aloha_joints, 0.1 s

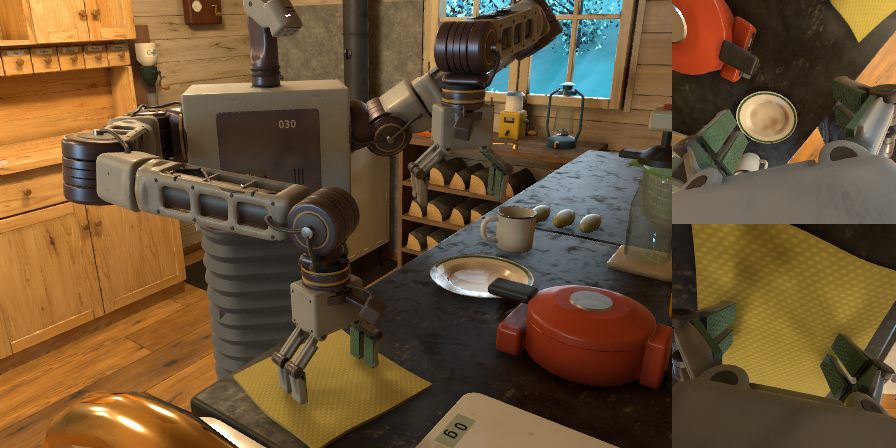R joints 94 6 -97 67 97 -85 28, 627 67 912, 0 1 -100, 53 -85 -1, 112. L joints -16 126 32 116 126 -85 40, 458 295 1106, 0 0 -100, 0 -100 0, 112. Torso joints 278. Camera 1309 7 1383, -94 10 -34, 12 99 -3
[-0.287, 2.201, 0.567, 2.027, 2.197, -1.479, 0.698, 1.00, 1.642, 0.113, -1.693, 1.161, 1.685, -1.486, 0.483, 1.00, 0.278]

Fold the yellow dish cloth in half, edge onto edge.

[-0.286, 2.201, 0.567, 2.027, 2.197, -1.479, 0.699, 1.00, 1.634, 0.115, -1.696, 1.164, 1.678, -1.478, 0.484, 1.00, 0.278]
